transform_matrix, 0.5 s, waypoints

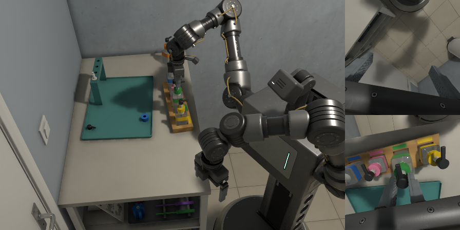R 173 -552 200, 1 -1 -100, 45 89 0, 21. L 456 26 291, 0 0 -100, 0 100 0, 110. Base. Camera 914 521 1289, -39 -59 -71, -82 58 -4
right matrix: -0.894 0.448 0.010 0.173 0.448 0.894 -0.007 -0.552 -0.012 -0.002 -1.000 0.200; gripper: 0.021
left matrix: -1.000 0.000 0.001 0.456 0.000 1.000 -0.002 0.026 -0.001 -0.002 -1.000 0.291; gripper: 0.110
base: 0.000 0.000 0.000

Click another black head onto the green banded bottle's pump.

right matrix: -0.896 0.445 0.003 0.173 0.445 0.896 0.002 -0.553 -0.002 0.003 -1.000 0.208; gripper: 0.000
left matrix: -1.000 0.000 -0.002 0.457 0.000 1.000 0.000 0.023 0.002 0.000 -1.000 0.291
